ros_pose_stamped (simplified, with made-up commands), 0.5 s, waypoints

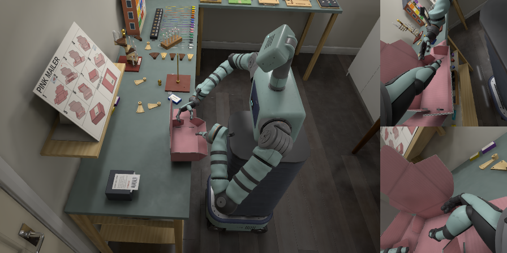R 399 -99 933, -8 99 -11, 96 4 -27, 50, tips 13 8 105, 17 70 106, 5 70 105. L 276 67 930, -9 10 -99, -58 80 13, 25, tips 47 -87 63, 22 -121 81, 3 -128 86. Base. Camera 367 849 2042, 0 -63 -78, -100 -3 2
right_pose: {position: {x: 0.3986, y: -0.0991, z: 0.9334}, orientation: {x: -0.577, y: -0.472, z: -0.381, w: 0.548}}
right_gripper: {position: 0.0496}
right_thumb: {thumb_x: 0.0128, thumb_y: 0.0082, thumb_z: 0.1047}
right_index: {index_x: 0.0174, index_y: 0.0701, index_z: 0.1055}
right_middle: {middle_x: 0.0053, middle_y: 0.0705, middle_z: 0.1055}
left_pose: {position: {x: 0.2760, y: 0.0669, z: 0.9301}, orientation: {x: 0.309, y: -0.948, z: -0.062, w: 0.026}}
left_gripper: {position: 0.0249}
left_thumb: {thumb_x: 0.0471, thumb_y: -0.0871, thumb_z: 0.0626}
left_index: {index_x: 0.0223, index_y: -0.1212, index_z: 0.0809}
left_middle: {middle_x: 0.0033, middle_y: -0.1280, middle_z: 0.0861}
base: {forward: 0.0000, left: 0.0000, turn_left: 0.000}

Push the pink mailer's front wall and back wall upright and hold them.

right_pose: {position: {x: 0.3965, y: -0.1003, z: 0.9263}, orientation: {x: -0.583, y: -0.459, z: -0.369, w: 0.559}}
right_gripper: {position: 0.0500}
right_thumb: {thumb_x: 0.0129, thumb_y: 0.0079, thumb_z: 0.1047}
right_index: {index_x: 0.0174, index_y: 0.0698, index_z: 0.1055}
right_middle: {middle_x: -0.0029, middle_y: 0.0711, middle_z: 0.1053}
left_pose: {position: {x: 0.2653, y: 0.0623, z: 0.9299}, orientation: {x: 0.302, y: -0.953, z: -0.033, w: 0.015}}
left_thumb: {thumb_x: 0.0471, thumb_y: -0.0872, thumb_z: 0.0627}
left_index: {index_x: 0.0224, index_y: -0.1222, index_z: 0.0801}
left_middle: {middle_x: 0.0034, middle_y: -0.1278, middle_z: 0.0862}
base: {forward: -0.0001, left: 0.0001, turn_left: 0.000}
